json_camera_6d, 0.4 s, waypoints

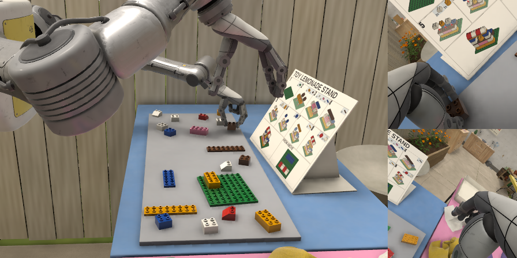R 97 -78 780, -2 94 34, 100 -1 9, 104, tips 9 -10 133, 25 112 135, 7 113 135, -11 113 131. L 143 -22 1527, -2 94 33, -99 -5 9, 26, tips 15 -31 133, 25 -73 135, 6 -72 135, -11 -44 66. Base. Camera 538, 2 -94 -34
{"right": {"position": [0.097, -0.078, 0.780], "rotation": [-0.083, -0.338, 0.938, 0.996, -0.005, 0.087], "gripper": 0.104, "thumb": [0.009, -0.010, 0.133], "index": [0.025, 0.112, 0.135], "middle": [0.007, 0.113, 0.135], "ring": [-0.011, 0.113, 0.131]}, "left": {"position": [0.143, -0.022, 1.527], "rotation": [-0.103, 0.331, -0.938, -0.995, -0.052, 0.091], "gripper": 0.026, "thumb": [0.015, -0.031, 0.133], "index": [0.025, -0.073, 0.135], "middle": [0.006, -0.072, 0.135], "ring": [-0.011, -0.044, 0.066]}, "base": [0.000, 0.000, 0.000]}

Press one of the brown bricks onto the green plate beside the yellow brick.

{"right": {"position": [0.097, -0.078, 0.779], "rotation": [-0.083, -0.339, 0.937, 0.996, -0.005, 0.086], "gripper": 0.104, "thumb": [0.009, -0.010, 0.133], "index": [0.025, 0.112, 0.135], "middle": [0.007, 0.113, 0.135], "ring": [-0.011, 0.113, 0.131]}, "left": {"position": [0.137, -0.006, 1.428], "rotation": [-0.027, 0.336, -0.942, -0.999, -0.035, 0.016], "gripper": 0.011, "thumb": [0.017, -0.063, 0.121], "index": [0.023, -0.056, 0.130], "middle": [0.006, -0.055, 0.128], "ring": [-0.011, -0.045, 0.061]}, "base": [0.000, 0.000, 0.000]}
